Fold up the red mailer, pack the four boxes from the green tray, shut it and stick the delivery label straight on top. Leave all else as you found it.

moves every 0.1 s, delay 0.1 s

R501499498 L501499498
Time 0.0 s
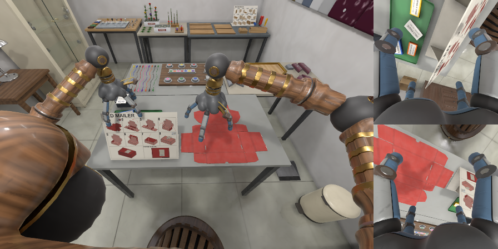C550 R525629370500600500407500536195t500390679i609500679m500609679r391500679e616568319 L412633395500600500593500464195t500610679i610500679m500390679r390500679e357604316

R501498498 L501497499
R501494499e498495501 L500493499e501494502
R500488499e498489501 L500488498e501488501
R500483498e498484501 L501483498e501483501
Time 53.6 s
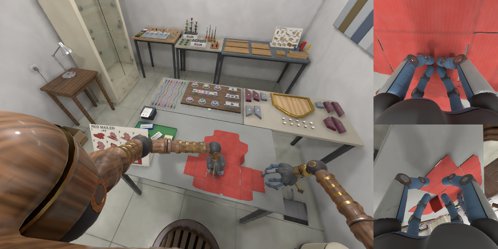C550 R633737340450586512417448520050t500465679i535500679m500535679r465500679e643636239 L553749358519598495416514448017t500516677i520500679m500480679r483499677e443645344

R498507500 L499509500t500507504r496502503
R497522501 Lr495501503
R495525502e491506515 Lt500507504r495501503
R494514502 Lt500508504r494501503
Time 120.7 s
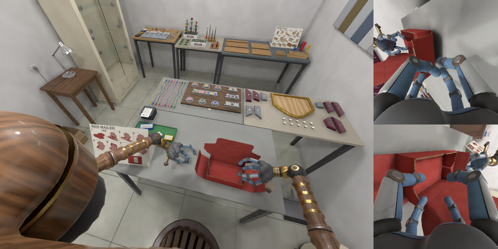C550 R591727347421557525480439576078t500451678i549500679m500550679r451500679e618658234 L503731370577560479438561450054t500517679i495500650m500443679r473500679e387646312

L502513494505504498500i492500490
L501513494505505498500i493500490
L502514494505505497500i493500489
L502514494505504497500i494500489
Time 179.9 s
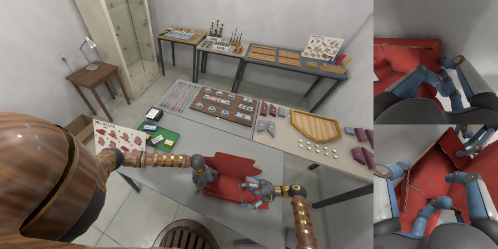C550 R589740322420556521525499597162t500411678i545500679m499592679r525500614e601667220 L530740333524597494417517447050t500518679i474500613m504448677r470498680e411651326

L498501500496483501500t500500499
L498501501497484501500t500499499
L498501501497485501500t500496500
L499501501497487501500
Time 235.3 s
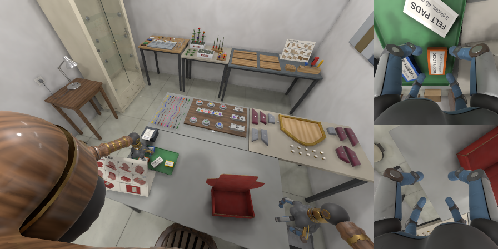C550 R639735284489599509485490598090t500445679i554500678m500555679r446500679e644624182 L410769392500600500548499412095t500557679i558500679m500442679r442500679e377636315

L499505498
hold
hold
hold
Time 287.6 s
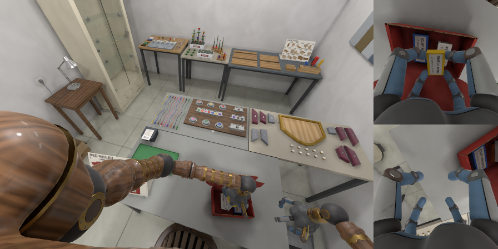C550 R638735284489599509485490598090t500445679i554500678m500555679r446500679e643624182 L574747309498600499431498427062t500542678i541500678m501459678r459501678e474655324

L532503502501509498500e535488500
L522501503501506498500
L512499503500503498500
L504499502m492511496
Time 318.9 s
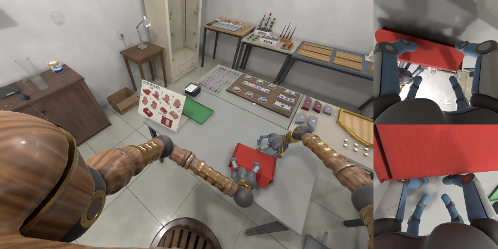C550 R632721385464591519469469590055t500462679i538500679m500537678r462500679e641617276 L585710342542565563429567479130t500575679i574501679m500425679r426500679e465642344

L501488510495504498500i507504500
L502473507495500503500i505502500e502487512
L504465508495499504500t500499500i503498500m500501500r501500500e507483514
L506466511495499504500t500494500i493496500m500506500r506500500e507482514
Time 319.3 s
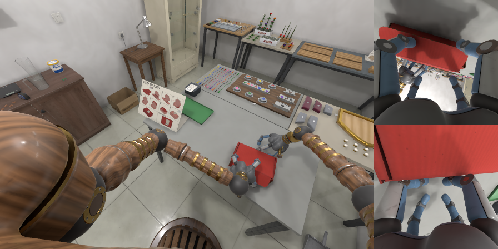C550 R633721385464591519470469590055t500462679i535501678m500537678r462500679e641617276 L586701344544571555428565475134t500579679i581505678m500425679r426500679e462637349

Ri504498501 L507469514495500503500t500488500i486495500m500512499r512500499e507483513
L508475517496501502500t500485499i480496499m500516498r516500498
Ri506497502 L509483519497501501500t500488499i485498500m500509499r509500499
Ri507497502 L509492520497502501500t500489499i488500500m500506500r506500500
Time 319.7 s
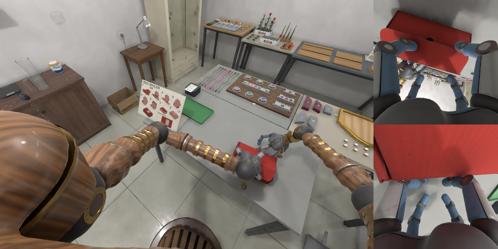C550 R633721385464591519470469590055t500462679i534502678m500537678r462500679e641617276 L590692349542577548425560471111t500571678i570500678m500440677r440500677e463631354

Ri508496502 L509500520494505503500t500491500
Ri508496502 L509506520490506505500t500494500i494500500m500501500r501500500e505484511
Ri508495502 L510508520488505506500t500506501i502499501m500489501r488500501e510482510
Ri508495502 L509508517489504507500t500502501i497499501m500493501r493500501e516484507
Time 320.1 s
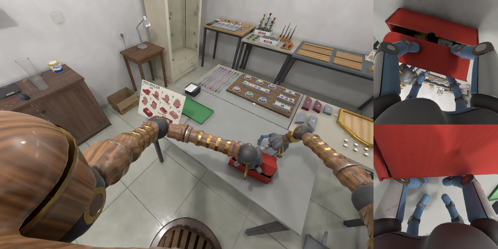C550 R633721385464591519470469590055t500462679i536501679m500537678r462500679e641617276 L594694356540586533419550470105t500565679i568502678m500439678r439500678e464625358

Ri508495502 L506504511491503509500t500506501i502498501m500490501r490500501e521484506
L504502505493502510500t500507500i505497500m500491500r491500500
L504501503493502511500i506496500m500492500
Ri507496501 L504501503493502511500
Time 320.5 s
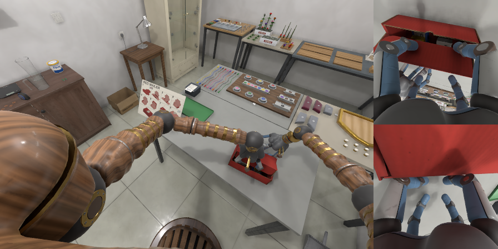C550 R632721385464591519470469590055t500462679i539499680m500537678r462500679e641617275 L596697359528594519411533469126t500573679i575503679m500428679r427500679e473618359

L504501503493502511500i502495500
L504502503494502510500
Ri505497501 L504501502495501510500i498495500
L503501501495501511500i497495500
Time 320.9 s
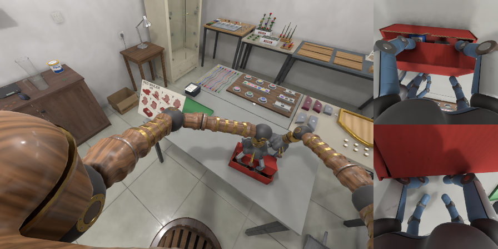C550 R632721385464591519470469590055t500462679i540499680m500537678r462500679e641617275 L597698359513599508406515470129t500575679i579501678m500426679r426500679e484614358

Ri504498500 L503501501495502510500i496495501
Ri503498500 L502501501497502508500i495495501
L501500500498500505500
Li494496500
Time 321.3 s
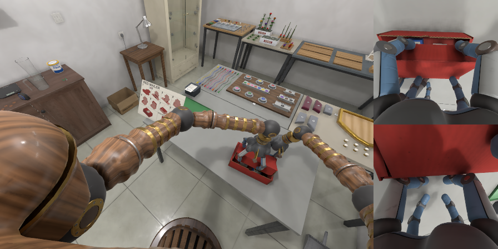C550 R632721385464591519470469590055t500462679i539499679m500537678r462500679e641617275 L597699359501600502404502472130t500575679i578500679m500426679r424500678e493611356

Ri503498501
L499499500500500500500i494496500r501501501
Li494496500
Ri503499501 Li493496500r502501501
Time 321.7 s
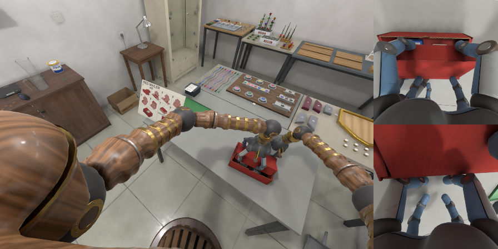C550 R632721385464591519470469590055t500462679i539499679m500537678r462500679e641617275 L597699359501600502404501473130t500575679i577499679m500426679r424500679e494611355

L498501500502500499500
L496505498506502496500i493497500r502501500e493501503
Ri502498500 L494508495509502495500i492497500r502501500
L493509494509501494500
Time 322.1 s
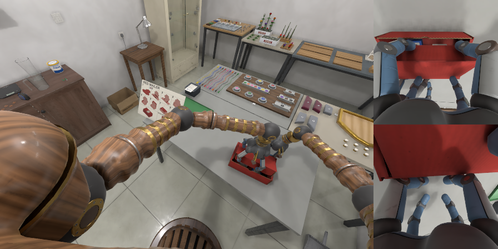C550 R632721385464591519470469590055t500462679i539500679m500537678r462500679e641617275 L596701358505599510403507476131t500575679i576497679m499425679r425500679e490611357

Ri501498500 L494508493i493499500
L495505493498500501500i493500500r503501500
L495503493492500505500i493501499m502502500r504503500
Ri501499500 L495503493490499506500m504504500
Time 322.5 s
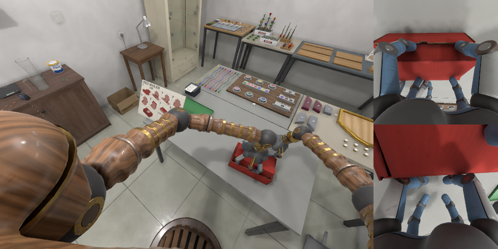C550 R632721385464591519469469590055t500462679i539499679m500537678r462500679e641617275 L595703356506599510403508476134t500575679i573499679m497421679r423497679e488613357

L497501490i495499499r506505500
R499499499 L500497484502500499500i497498500m505506501
Ri500500501 L498493478507500496500i499499500m504506500r506504500e496500502
Ri499500500 L490489474i504501501r503501500e492499504
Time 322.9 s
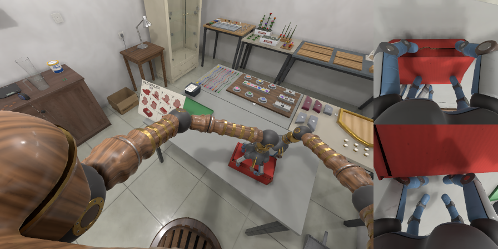C550 R632721385464591519469469590055t500462679i539499679m500537678r462500679e641617275 L594702350506599512403509476129t500575679i569499678m502426679r428502679e488614356

L485489473501500499500i505501500m499500500r499498500
Ri499500500 L484493474m498498500r497498500
L486499478r497498500
Ri500501500 L491506486m499498500
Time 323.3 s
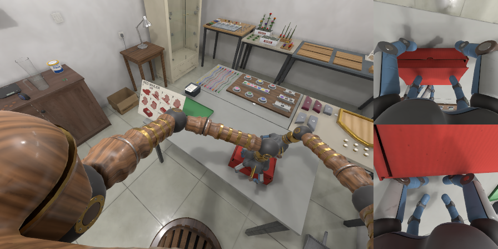C550 R632721385464591519469469590055t500462679i538499679m500537678r462500679e641617275 L589700339508599513404510476129t500575679i574499679m501426679r426501679e484616358

R500498500500501500500 L495512494
R504497503500503500500 L498514497
R506495505501503499500 L498515499e503504496
R504494506 L498513500e503502497
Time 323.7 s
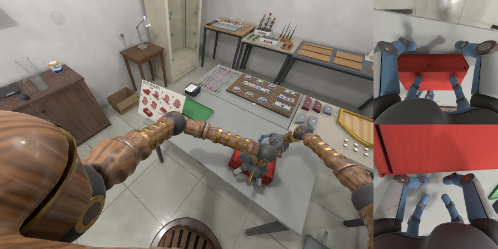C550 R634720386465591521472469591055t500462679i538500679m500537678r462500679e641617276 L588706338507599513403510476129t500575679i574499679m500426679r426500679e483619356

R502494506500501500500 L499510500
L499506499m499499500
L499504500
L499502500
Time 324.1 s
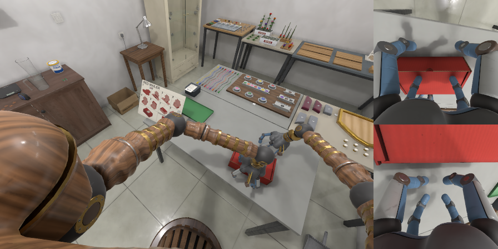C550 R635719388465591521473469591055t500462679i538500679m500537678r462500679e640616278 L588709338507599513403510476129t500575679i574499679m501426679r426500679e483620355

hold
Lm499499501
hold
Lm499498501
hold
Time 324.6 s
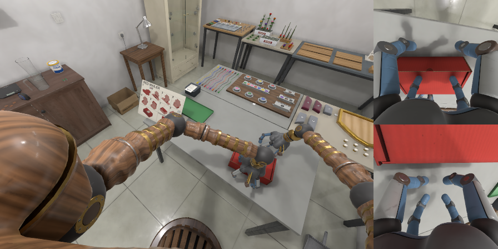C550 R635719388465591521473469591055t500462679i538500679m500537678r462500679e640616278 L588709338508599513403511476129t500575679i574499679m500426679r425500679e483620355

Rt500505500i494500500m500496501r505500500 L499499499t500495500i495501500m499505500r505500500
Rt500511500i489500500m500490501r511500500 L498495499499499501500t500489500i489501500m500511500r511500500
Rt500512500i488500500m500488500r512500500 L498487499t500488500i488500500m500512500r512500500
Rt500506497i491500496m500491496r509500496 L499477499t500488500i488500500m500512500r512500500
R499489498t500501499i498500499m500497499r502500499 L495475503501499500500t500488500i488500500m500512500r512500500
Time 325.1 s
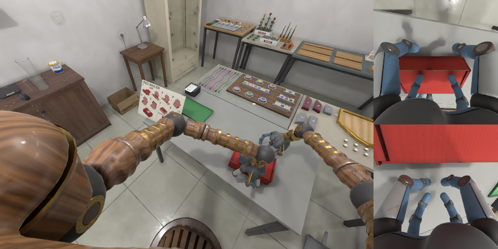C550 R635720388465591521473469591035t500473679i528500679m500528679r472500679e640616277 L587705337507599512404510475108t500564679i564500679m500436679r436500679e483618356

R499469497t500504499i494500498m500494498r506500498 L487482510503498499500t500488500i488500500m500512500r512500500e489491510
R498454494500499501500t500512496i484500493m500485493r516500493e518480490 L481488516505498497500t500487500i488500500m500513500r512500500e482493511
R496449489500498502500t500519490i473500485m500473485r527500485e520478487 L479489519506498497500t500489500i488500500m500512500r512500500e478495511
R496450483500497503500t500497502i504500502m500504502r496500502e519482483 L478488520506497497500t500494500i495500500m500506500r505500500e478495509
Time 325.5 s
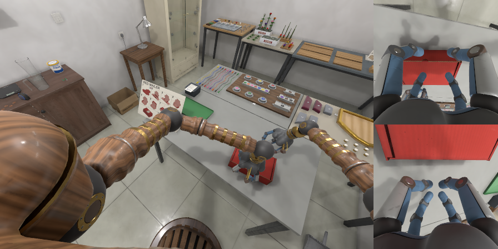C550 R634705386464591521472468591014t500482675i516500674m500516674r484500674e648608271 L582698343510598518405514473077t500548679i550500679m500451679r450500679e475615361

R495454475500496505500i513500508m500513508r486500508e517487478 L478488520506497498500t500497500i495500500m500505500r505500500e478495509
R494459467499495507500e516492473 L478488521506497498500t500497499i497500499m500504499r503500499e478495507
R493465461499494508500i506500503m500506503r494500503e514496470 L478488521506497497500t500494498i493500498m500509497r508500498e476495507
R491469458499494509500e511499468 L478488520506496497500t500499500i499500500m500501500r501500500e477494507
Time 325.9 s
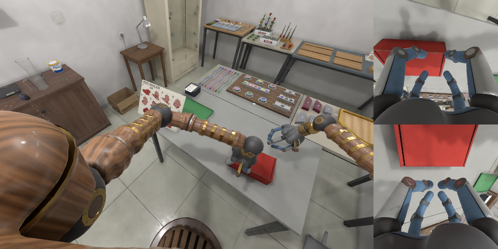C550 R633686374457588519470467589028t500476678i523500679m500524679r476500678e657604256 L573692353513595527407521471065t500542679i543500678m500458679r456500678e463613365

R491471456499494510500e509501468 L478488520506496498500t500502501r500500501e478494506
R491474455500493510500e507503468 L478489521506497498500t500503501e478494506
R491480453500493510500e504506468 L477489521507497497500e477494505
R492496457499493509500e500512473 L478488521507497497500m500499500e478494504
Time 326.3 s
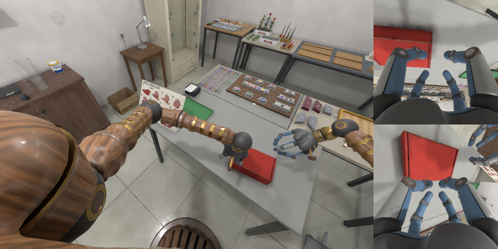C550 R629674355445582514466462586029t500476679i524500679m500525679r476500679e661604239 L564687363515592537409528468064t500542679i543500678m500458679r457500679e452610368

R493521467499494507500e494520485 L478489520506497498500e479494503
R494536478499496505500e490523495 L481491518505497498500e482495503
R496535489499498503500e491518502 L486493514504498498500
R498526496 L490495508503499499500
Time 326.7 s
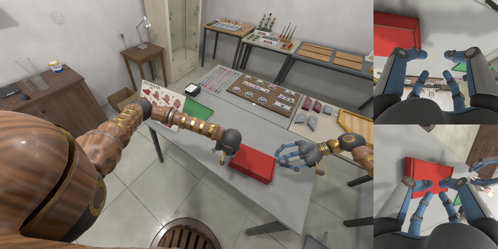C550 R627684343437577510464460584029t500476679i524500679m500525679r476500679e658613233 L556683372517588545412534467065t500543679i543500678m500458679r457500679e443608369

R499515498 L494497504
R499506499 L496498501501499500500
hold
L499499499
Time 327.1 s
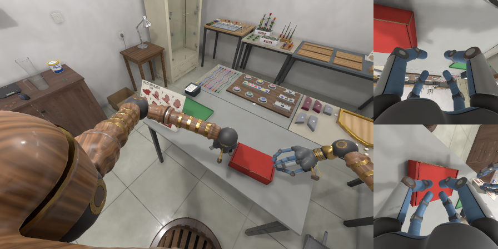C550 R627690342436576509464460584029t500476679i524500679m500525679r476500679e657615233 L553682374517586547413535467065t500543679i543500678m500457679r457500679e442607369

hold
hold
hold
R498499499
B503504496
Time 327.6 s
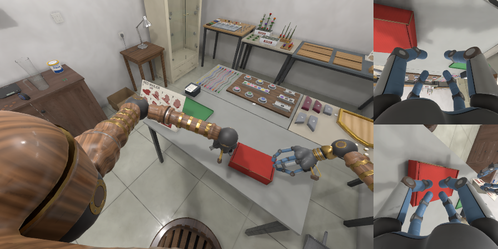C550 R627690342436577509464460584029t500476679i524500679m500525679r476500679e657615233 L554682374517586547412535467065t500543679i543500678m500457679r457500679e442607369

B510513489
B519523481
B526532474
B532539468
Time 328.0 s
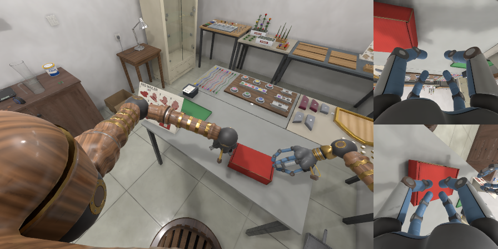C550 R626690343436577510464460584029t500476679i524500679m500525679r476500679e655615237 L553682375517586548412535467065t500543679i543500678m500457679r457500679e441608374

B537544464
B540546461
B540547459
B539546460
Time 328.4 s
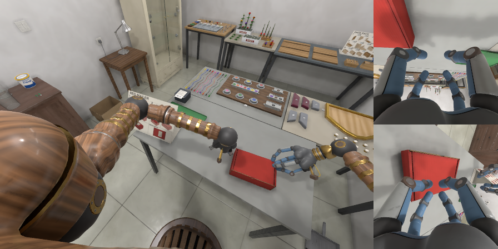C550 R627690342437577509464460584029t500476679i524500679m500525679r476500679e656615234 L554682374517586547413535467065t500543679i543500678m500457679r457500679e444607373

B536543463
B532538467
B526531473
B520524480
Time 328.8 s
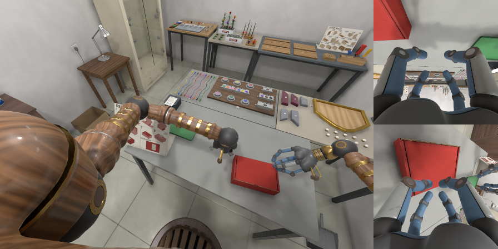C550 R627690341437577509464460584029t500476679i524500679m500525679r476500679e657615232 L554682373517587547413535467065t500543679i543500678m500457679r457500679e443607370

B512515488
hold
hold
hold
